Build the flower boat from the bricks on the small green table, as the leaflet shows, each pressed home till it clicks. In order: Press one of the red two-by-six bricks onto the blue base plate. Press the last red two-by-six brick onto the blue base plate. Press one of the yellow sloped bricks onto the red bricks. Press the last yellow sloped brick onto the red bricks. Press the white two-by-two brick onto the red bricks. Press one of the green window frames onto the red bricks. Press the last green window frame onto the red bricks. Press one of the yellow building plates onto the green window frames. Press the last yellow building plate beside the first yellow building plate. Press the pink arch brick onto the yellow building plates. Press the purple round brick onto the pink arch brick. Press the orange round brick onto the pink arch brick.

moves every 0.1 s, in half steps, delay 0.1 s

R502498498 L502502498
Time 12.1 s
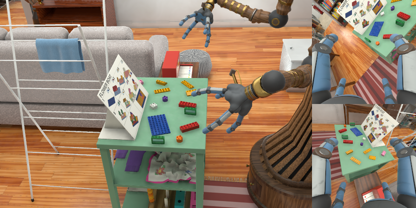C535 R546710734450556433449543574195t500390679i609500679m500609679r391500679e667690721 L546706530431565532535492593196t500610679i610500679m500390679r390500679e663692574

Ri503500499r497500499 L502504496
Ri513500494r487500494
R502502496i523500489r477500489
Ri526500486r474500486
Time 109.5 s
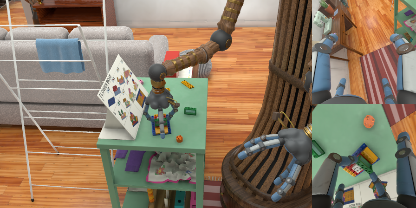C535 R490758591499599511400500494059t500461678i629500671m500539679r382500677e571684645 L574706448425565493484492598196t500610679i610500679m500390679r390500679e654692546

R499510497
R499510497
hold
hold
hold
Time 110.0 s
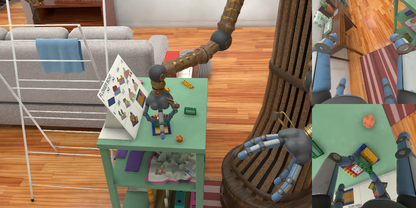C535 R490759591499599511400500494058t500461678i629500671m500539678r382500677e571684645 L574706448425565493484492598196t500610679i610500679m500390679r390500679e654692546

Rt500514495i502500498m500479492r498500499
Rt500523490i503500498m500468484
R499512497t500525488i502500499m500464481r500500499
R499518497t500525488i502500498r501500500
R499520497r502500501
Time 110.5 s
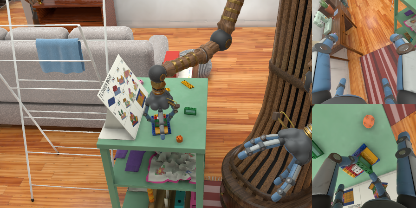C535 R490759591499599511400500493057t500462678i630500671m499538678r382500676e571684645 L574706448425565493484492598196t500610679i610500679m500390679r390500679e654692545

R498522499i499500501r502500501
R498522499i494500503
R499524497
R501524498t500526488i497500502
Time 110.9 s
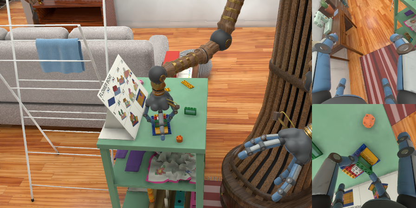C535 R490760591499599511400500493057t500462678i626500673m499538677r384500677e571684645 L574706448425565493484493598196t500610679i610500679m500390679r390500679e653691545

Ri495500502
hold
R501522498500500500500i497500501
Ri496500501
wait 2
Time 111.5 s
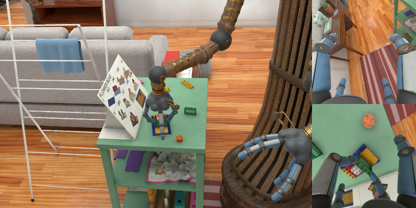C535 R490760591499599510400500493056t500462678i618500676m498538677r384500677e570684645 L574706448425565493484493598196t500610679i610500679m500390679r390500679e653692545

R501524498
R501526498
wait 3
R500516500t500513495m501481493
R500508500t500501500m500499500
R501508498t500499500m500501500
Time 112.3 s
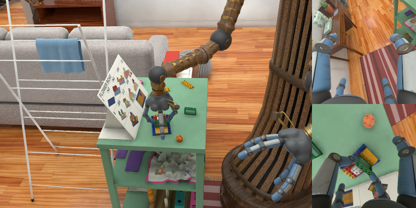C535 R490760591500599510400500493057t500461678i616500676m498538677r384500677e570684645 L574706448425565493484492598196t500610679i610500679m500390679r390500679e653692545

R501508498t500499500m500501500
Rt500498500m500501500
Rt500497500i502500499m500502500r498500499
Rt500496500m500503500
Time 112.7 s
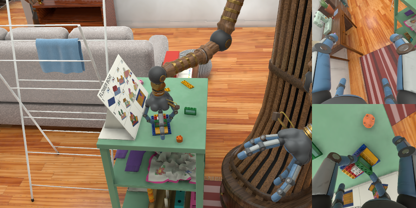C535 R490761591499599510400500493062t500459679i616500676m498540678r384500677e571684645 L574706448425565493484493598196t500610679i610500679m500390679r390500679e653692545

Rt500498500
Ri506500497r494500497
R499502497t500499500i517500491m501502501r485500491
R501486498i520500489m501502501r480500488
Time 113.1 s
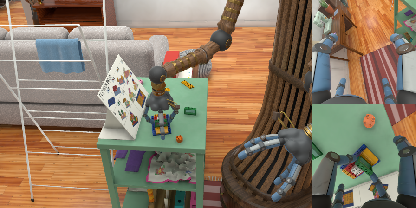C535 R490761591499599510400500493068t500456679i619500675m498543678r382500676e571684645 L574706448425565493484492598196t500610679i610500679m500390679r390500679e654692545

R505472503500502500500i515500490m501502501r480500487
R527474521497508501500t500499500i512500491r486500490
R552484541496514500500i508500493m501501500r491500493
R567492552496518500500i507500494
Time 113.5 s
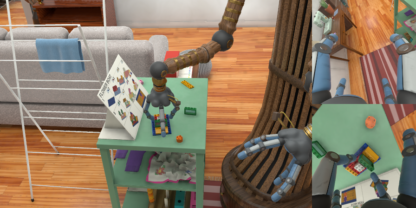C535 R493755594499600509400499496071t500455679i639500664m499545679r359500662e575686648 L574706448425565493484492598196t500610679i610500679m500390679r390500679e654692546

R572496555496520500500
R574502559496520500500m500501500r499500499
R574504559496520500500
R574504556496520500500
